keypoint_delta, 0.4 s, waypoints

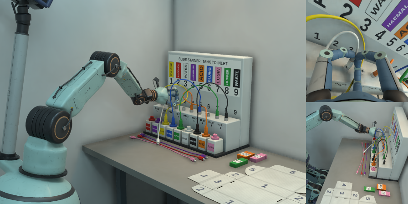R 128 392 1987, 82 12 56, 56 0 -83, 2, tips 0 -14 133, 2 2 132, -8 7 131. Base. Camera 610, 0 21 98, 100 0 0

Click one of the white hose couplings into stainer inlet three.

R507500502502500496498500504t500511493i485491487m510492491 B500500500
